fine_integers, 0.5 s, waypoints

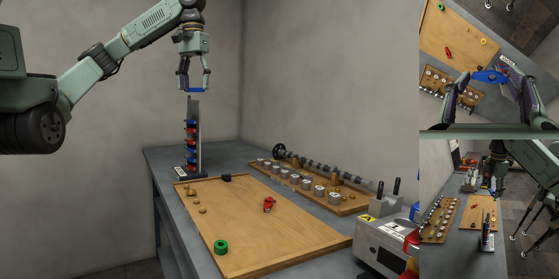R 646 -70 352, 1 0 -100, -12 99 0, 76. Base. Camera 138 -583 327, 73 65 -21, 66 -75 0
64604,-7038,35167,-1807,31286,-63,7550,0,0,0

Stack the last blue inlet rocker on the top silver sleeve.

70143,2467,34903,4891,31023,-14,7150,5,-2,0
